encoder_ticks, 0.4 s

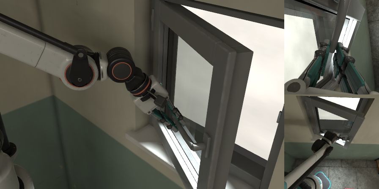R joints -13 -5 121 2 52 -94, 571 126 1501, 60 16 -78, -75 -23 -62, 16. Torso joints 476. Camera 488 -593 2016, -2 86 -51, 100 2 0
1905,1996,3426,2065,2634,975,16,476

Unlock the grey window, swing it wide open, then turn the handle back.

1824,1833,3377,1946,2676,1255,0,476
